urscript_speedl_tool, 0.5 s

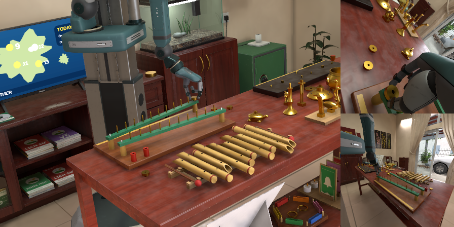R 37 679 1950, 0 100 0, 95 0 -32, 9, tips 8 29 124, 22 62 126, 7 44 73. Base. Camera 1551, -4 36 93, 100 10 0

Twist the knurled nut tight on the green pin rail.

speedl(in_tool([0.000, 0.000, 0.000, 0.00, 0.00, 0.00]), a=5)
rq_move(210)
set_thumb([0.002, -0.032, 0.004])
set_index([-0.010, 0.032, 0.006])
set_middle([0.000, 0.000, 0.000])
set_base([0.000, 0.000, 0.000])
